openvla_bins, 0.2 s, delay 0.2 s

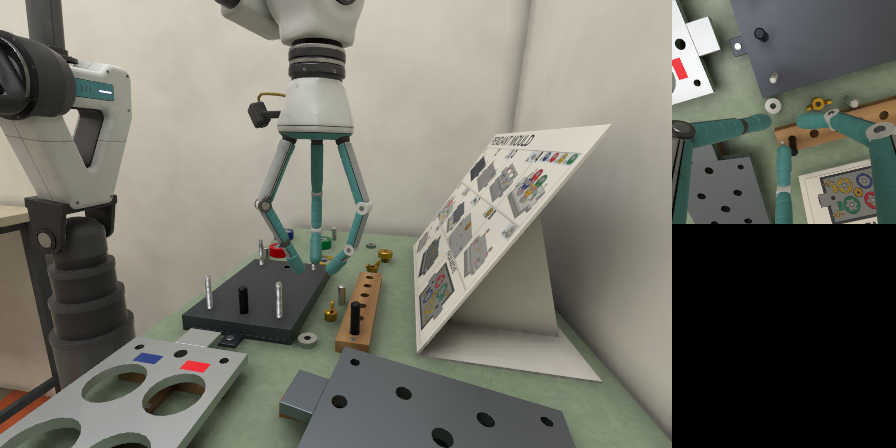R -25 45 401, -2 97 25, 85 -11 52, 29, tips 0 -21 199, 18 10 199, -18 11 199. Base. Camera 1066, 2 -97 -24

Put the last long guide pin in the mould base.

131 131 128 128 128 128 43 128 128 128 128 128 128 128 128 128 128 128 128
